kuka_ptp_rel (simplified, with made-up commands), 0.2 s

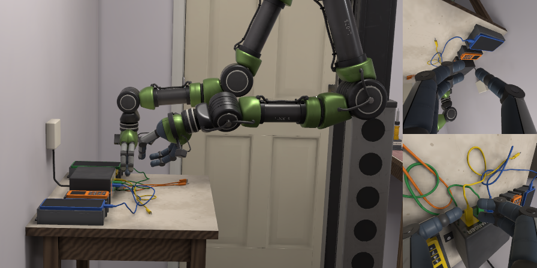R joints 2 15 69 -6 -83 -93, 551 -172 879, -2 56 -83, -3 83 56, 22, tips 0 -20 130, 12 19 131, -12 19 130. L joints 8 -27 117 31 -20 -172, 467 181 1012, 57 -44 -70, 81 45 37, 17, tips 0 17 146, 12 -16 147, -12 -17 147. Torso joints 788. Base. Camera 393 1727 1347, -4 -98 -17, -100 3 3

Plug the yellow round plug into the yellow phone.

R: PTP_REL {A1 0.16, A2 -2.58, A3 7.04, A4 -0.57, A5 -3.36, A6 -2.44}
R: GRIP(20.1)
R: SET_thumb({thumb_x 0.0, thumb_y 1.5, thumb_z -0.5})
R: SET_index({index_x 0.0, index_y -1.8, index_z -0.4})
R: SET_middle({middle_x 0.0, middle_y -1.0, middle_z 0.0})
L: GRIP(16.6)
